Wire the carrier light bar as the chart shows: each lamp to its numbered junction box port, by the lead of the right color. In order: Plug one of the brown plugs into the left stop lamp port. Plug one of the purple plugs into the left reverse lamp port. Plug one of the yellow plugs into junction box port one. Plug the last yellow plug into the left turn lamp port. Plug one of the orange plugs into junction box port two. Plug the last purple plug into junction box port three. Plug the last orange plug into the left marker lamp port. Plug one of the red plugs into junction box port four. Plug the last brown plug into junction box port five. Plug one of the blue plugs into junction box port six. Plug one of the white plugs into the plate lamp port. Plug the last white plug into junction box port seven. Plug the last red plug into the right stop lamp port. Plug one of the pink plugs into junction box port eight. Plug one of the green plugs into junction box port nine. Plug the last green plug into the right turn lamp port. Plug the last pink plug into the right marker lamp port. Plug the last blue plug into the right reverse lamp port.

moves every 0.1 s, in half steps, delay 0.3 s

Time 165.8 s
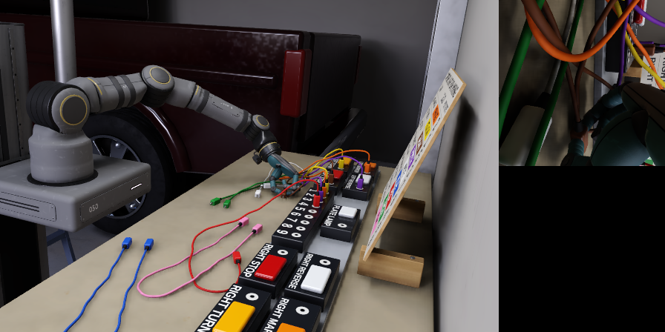C518 R534613533487577437599503484003t515528590i515551591m505536561e444546541

Ri504481488m500500497
hold
hold
Rt502518490m500500498
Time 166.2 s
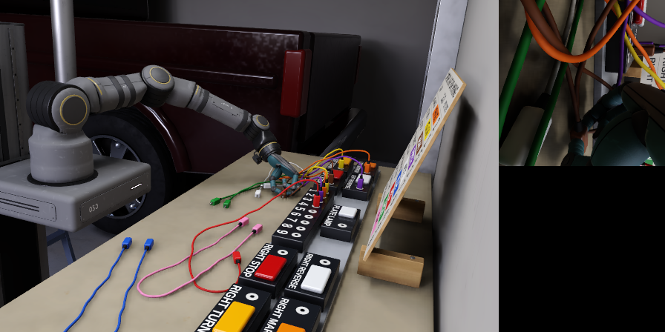C518 R534613533487577437599503484002t515528590i515551592m505536557e444546541

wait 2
R497502497m500501498
R497492497
R497480497
R497460494
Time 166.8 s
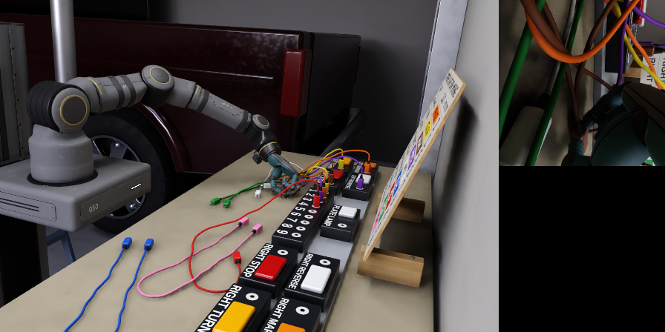C518 R534613533487577437599503484002t514528590i515551592m505536554e444546541

R497440492
R497430489
R496426484
R494432480
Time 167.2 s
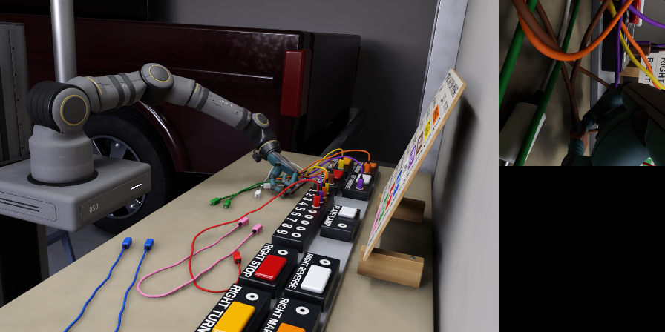C518 R533611533487577437599504484003t514528590i515550592m505537553e444544541

R494438480
R496458484
hold
R497490494
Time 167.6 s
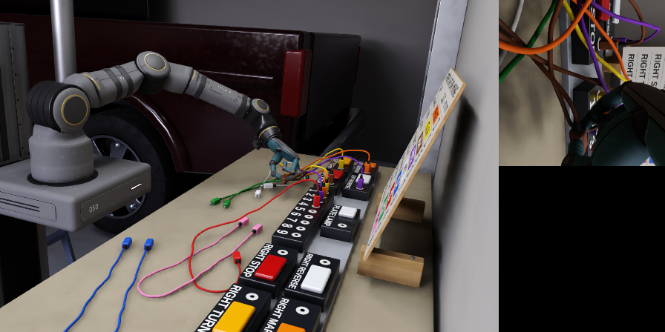C518 R533601531487577437599504484003t514528590i515550592m505537553e441536541

hold
hold
hold
hold
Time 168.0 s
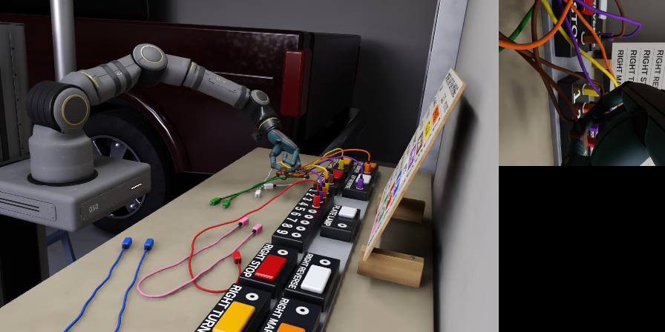C518 R532595529487577437599504484003t514528590i515550592m505537553e440532541

hold
R501478496503500497500
R501456493507502493500
R501430484514506483500
R502418476521508476500
R504418467528512469500
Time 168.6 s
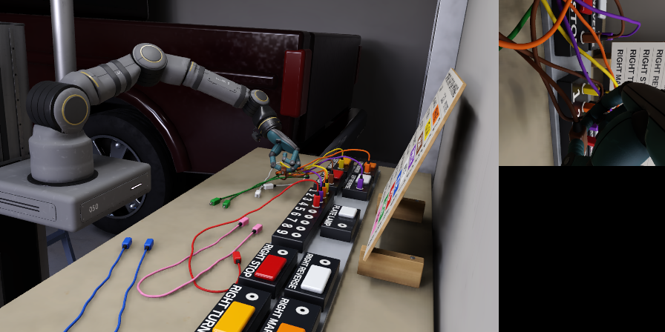C518 R532595529487577437599504484003t514528590i515550592m505537553e440532541

R506424460534514463500
R509434449540516458500
R509442438547518454500
R510450425557520449500
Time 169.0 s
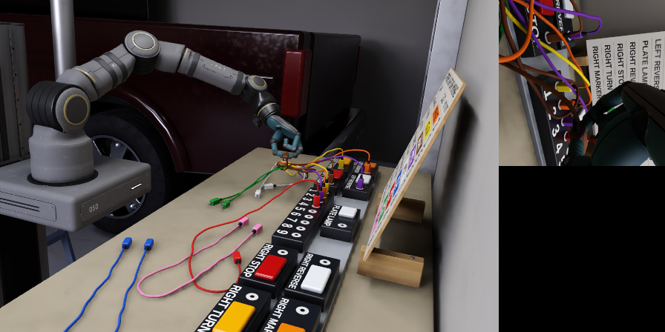C518 R533584527494583445598494481003t514528590i515550592m505537553e435524540

R512460412567522448500
R515476404575524448500
R515492398579524449500
R516510400581524454500
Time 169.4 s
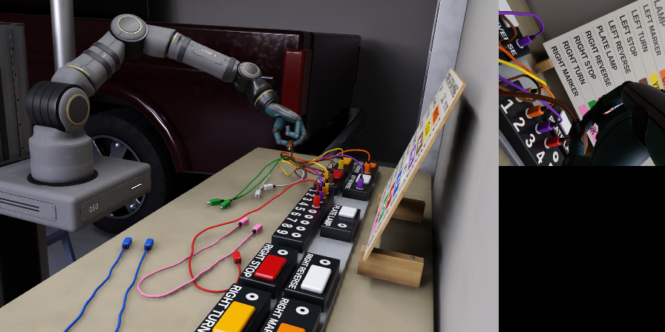C518 R535575519511593465592477468003t514528590i515550592m505537553e429514537

R516526402581524459500
R515538412575522465500
R513544422569520471500
R510550436562518478500
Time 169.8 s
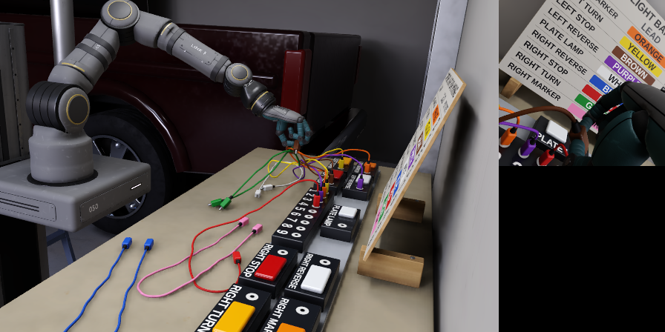C518 R538573506535594501579471447003t513528590i515550592m505537553e428506529

R507556448557516480500t504518489i504481487
R506570455552512485500
R504584462545510489500
R503586469535508493500
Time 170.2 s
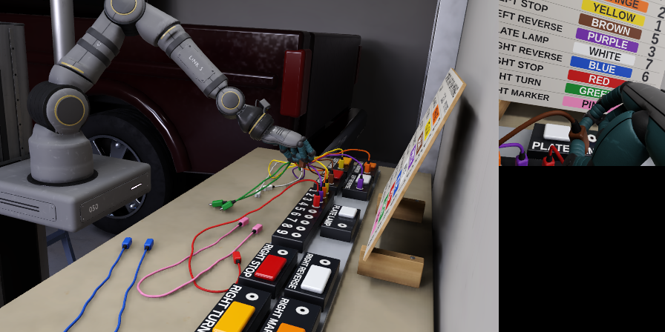C518 R540579494552580530568482429002t513528590i515550592m505537553e436501513

R502578479524506496500
R500554486
hold
R499512496503500500500
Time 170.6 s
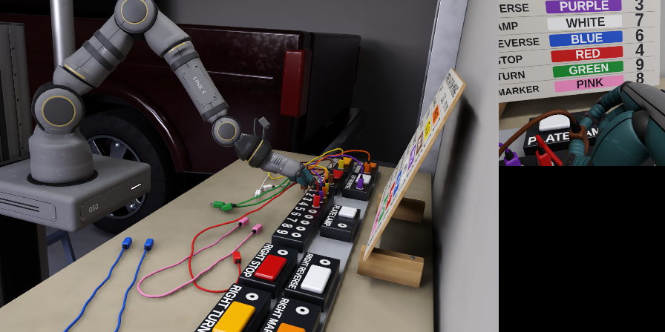C518 R541591489560566544562496422002t514528590i515550592m505537553e446504503

R500502497
hold
hold
hold
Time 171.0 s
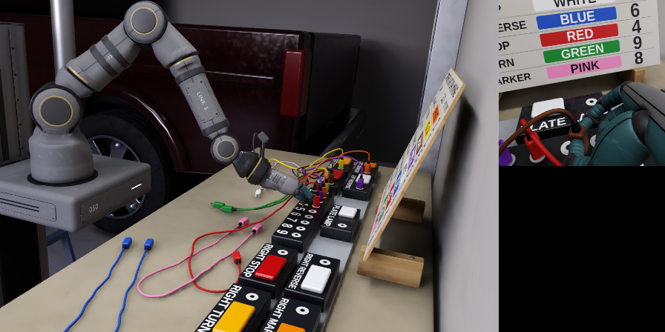C518 R542597487562563547561500421003t514528591i515550592m505537553e450508501

R514500503500500497500
R527500507501500493500
R534506509501500490500
R530510507501500487500
